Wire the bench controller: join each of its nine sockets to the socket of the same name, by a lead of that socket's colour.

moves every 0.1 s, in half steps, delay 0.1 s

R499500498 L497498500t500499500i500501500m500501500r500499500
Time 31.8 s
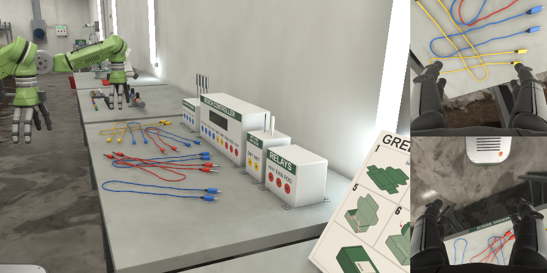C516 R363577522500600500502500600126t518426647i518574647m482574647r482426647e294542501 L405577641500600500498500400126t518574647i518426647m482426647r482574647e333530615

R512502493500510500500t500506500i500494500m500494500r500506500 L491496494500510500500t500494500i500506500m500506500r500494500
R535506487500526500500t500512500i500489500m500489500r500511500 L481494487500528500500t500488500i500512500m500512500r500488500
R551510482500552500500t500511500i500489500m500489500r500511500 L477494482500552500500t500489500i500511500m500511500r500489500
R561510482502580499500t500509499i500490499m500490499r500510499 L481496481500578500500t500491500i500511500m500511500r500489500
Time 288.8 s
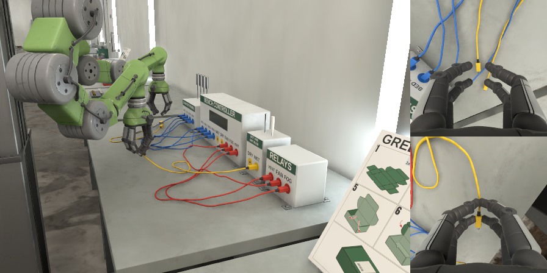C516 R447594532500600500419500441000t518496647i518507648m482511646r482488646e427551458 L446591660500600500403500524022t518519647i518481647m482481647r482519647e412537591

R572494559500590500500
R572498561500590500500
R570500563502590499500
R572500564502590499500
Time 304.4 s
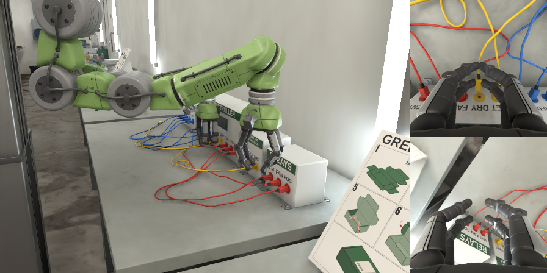C516 R532576448500600500411500545022t518481647i518519646m482520647r482481647e458533452 L502598564499600500464500593000t518507648i518495648m482489646r482512646e426543552

hold
hold
hold
hold
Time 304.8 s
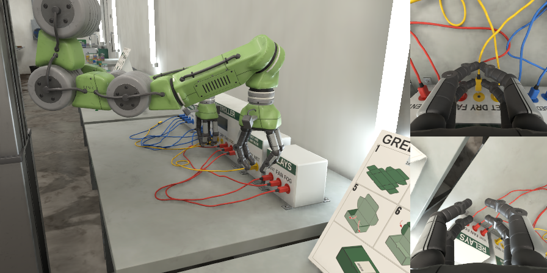C516 R532575448500600500411500545022t518481647i518519646m482520647r482481647e458533452 L502598564500600500464500593000t518507648i518495648m482489646r482512646e426543552

hold
L497498502
L495498504
hold
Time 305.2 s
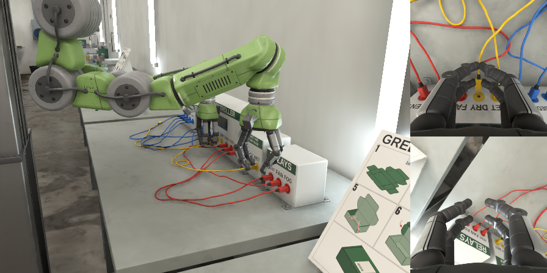C516 R532575448500600500411500545022t518481647i518519646m482520647r482481647e458533452 L502598564500600500464500593000t518507648i518495648m482489646r482512646e426543552

hold
hold
L506502505
L511502509
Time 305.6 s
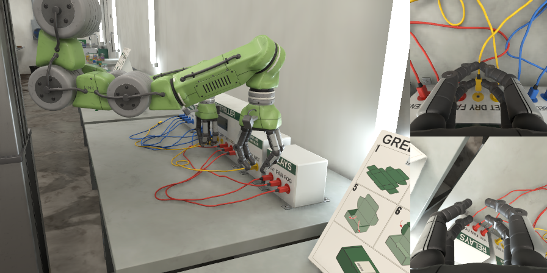C516 R532575448500600500411500545022t518481647i518519646m482520647r482481647e458533452 L502598564500600500464500593000t518507648i518495648m482489646r482512646e425543552

L511500509
L509500506500500500500
L508498504
L507496502
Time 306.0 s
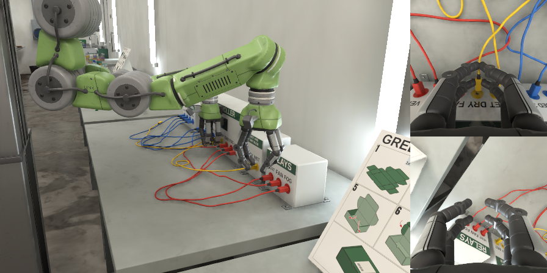C516 R532575448500600500411500545022t518481647i518519646m482520647r482481647e458533452 L504599566500600500464500593000t518507648i518495648m482489646r482512646e428543553

L504496502
L504494502
hold
hold
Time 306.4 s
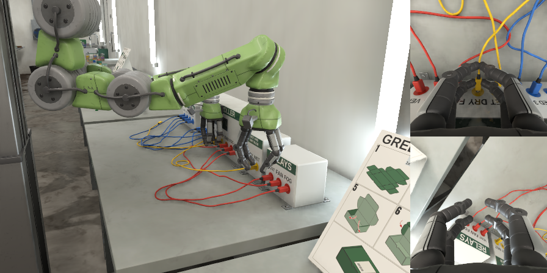C516 R532575448500600500411500545022t518481647i518519646m482520647r482481647e458533452 L505598566499600500464500593000t518507648i518495648m482489646r482512646e430542553

hold
L500496503
hold
hold
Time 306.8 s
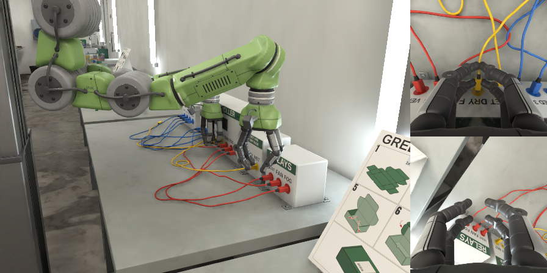C516 R532575448500600500411500545022t518481647i518519646m482520647r482481647e458533452 L505598566499600500465500594000t518507648i518495648m482489646r482511646e430542553

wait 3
L500498503500500500500t500472483i500537474m500534479r500467480
Lt500462472i500548456m500546463r500454464
L502496503498500501500t500461469i500550452m500548460r500453461
L506496505r500453461
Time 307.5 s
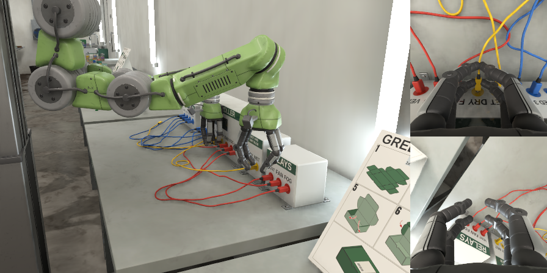C516 R532575448500600500411500545022t518481647i518519646m482520647r482481647e458533452 L505598566499600500465500594000t518506648i518496648m482489646r482511646e430542553

L513496508500498500500t500463471
L519498509
L519496509
hold
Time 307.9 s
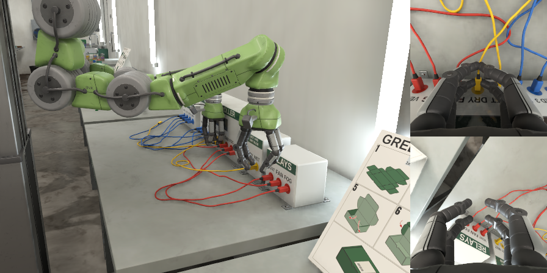C516 R532575448500600500411500545022t518481647i518519646m482520647r482481647e458533452 L507598567498600499465500594000t518504647i518496648m482489646r482510645e433541554

L502496503e500506500
L494496502e492508499
L493496500e492504499
Lm500549460e497500500
